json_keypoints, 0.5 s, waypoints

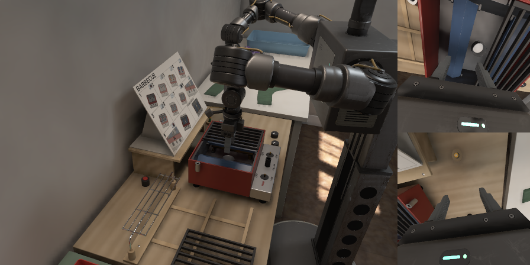R 450 -351 192, 0 0 -100, -21 -98 0, 70. L 428 75 171, 0 0 -100, -22 -98 0, 59. Base. Camera 446 1085 859, 8 -84 -53, -99 -11 2
{"right": {"points": [449.3, -350.8, 311.8, 459.0, -306.7, 191.8, 440.1, -395.1, 191.8]}, "left": {"points": [427.6, 75.9, 291.5, 419.4, 36.9, 171.6, 436.4, 114.0, 171.4]}, "base": [0.0, 0.0, 0.000]}

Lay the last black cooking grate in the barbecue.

{"right": {"points": [448.8, -350.9, 312.0, 458.8, -306.7, 192.0, 439.9, -395.2, 192.0]}, "left": {"points": [447.1, 265.8, 275.9, 438.7, 227.2, 155.9, 455.7, 304.4, 155.9]}, "base": [-0.2, 0.0, 0.000]}
